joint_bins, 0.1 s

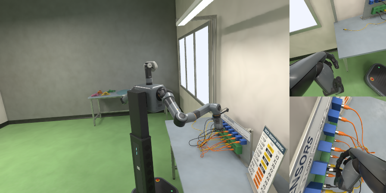R joints -27 53 22 117 54 -90 153, 385 -550 169, 63 23 -74, -63 -42 -66, 0, tips 15 34 107, 25 56 109, 6 45 63, -14 43 56. L joints -20 58 19 120 80 -84 -2, 380 412 195, -38 -16 -91, -89 35 31, 13, tips 18 -26 108, 26 -67 108, 6 -44 75, -13 -41 67. Torso joints 810. Base. Camera -990 -1385 849, 56 80 -22, 80 -59 -9

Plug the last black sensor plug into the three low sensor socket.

126 127 129 130 128 128 128 0 128 129 128 128 127 128 128 128 128 128 128 128 128 128 128 128 128 128 128 35 128 128 128 128 128 128 128 128 128 128 128 128 128 128 128 128
